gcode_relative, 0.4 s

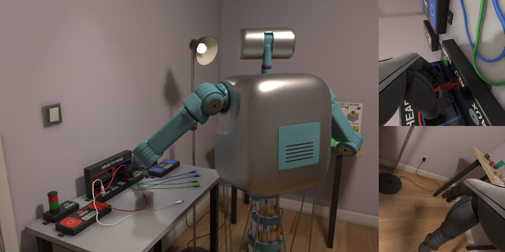R 367 -360 -12, 0 0 -100, 100 0 0, 96, tips 15 -12 123, 21 106 124, 4 106 125. L 563 465 56, 43 65 -63, -82 57 3, 1, tips 17 -36 106, 19 -58 108, 7 -45 62. Base. Camera -921 712 657, 90 -37 -23, -38 -92 -1

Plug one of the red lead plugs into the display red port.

T2 G91 G1 X-0.5 Y-1.1 Z-6.3 A-4.7 B-6.9 C0.3 S0.0
